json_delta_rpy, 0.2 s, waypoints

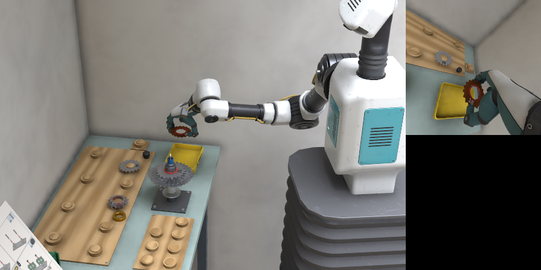R 428 -499 124, -6 -9 -99, 76 -65 2, 65, tips 16 16 107, 21 97 124, 4 95 125, -10 40 66, -21 39 60. Base. Camera 495 1291 1208, -6 -85 -52, -100 7 0

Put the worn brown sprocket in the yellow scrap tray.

{"arm": {"position": {"x": -3.0, "y": -16.0, "z": -47.6}, "rotation": {"roll": -0.4, "pitch": 0.0, "yaw": -2.0}, "grip": 0.66, "thumb": {"thumb_x": -0.4, "thumb_y": 0.5, "thumb_z": 0.1}, "index": {"index_x": -0.2, "index_y": -2.0, "index_z": 0.3}, "middle": {"middle_x": 0.0, "middle_y": -0.2, "middle_z": 0.0}, "little": {"little_x": 0.3, "little_y": 0.0, "little_z": 0.1}}, "base": {"forward": 0.0, "left": 0.1, "turn_left": 0.0}}
